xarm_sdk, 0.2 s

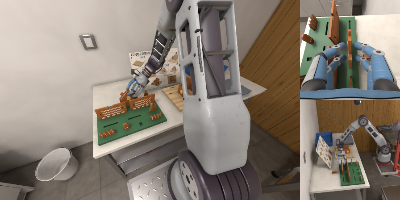R 802 85 116, 0 70 -71, 100 0 0, 20, tips 18 -18 147, 18 18 147, -18 17 147, -18 -17 147. Base. Camera 290 159 531, 67 -27 -69, -38 -93 0
arm.set_servo_cartesian([802.1, 85.5, 116.1, -179.8, -44.7, 90.0])
arm.set_gripper_position(132)
arm.move_thumb(18.4, -17.7, 146.5)
arm.move_index(18.4, 17.9, 146.5)
arm.move_middle(-18.4, 17.0, 147.0)
arm.move_ring(-18.4, -17.4, 146.5)
base.move(0.0, 0.0, 0.0)

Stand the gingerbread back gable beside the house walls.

arm.set_servo_cartesian([802.1, 85.5, 116.2, -179.8, -44.7, 90.0])
arm.set_gripper_position(70)
arm.move_thumb(18.4, -13.4, 146.5)
arm.move_index(18.4, 13.4, 146.5)
arm.move_middle(-18.4, 11.6, 147.0)
arm.move_ring(-18.4, -12.9, 146.5)
base.move(-0.1, 0.0, 0.0)
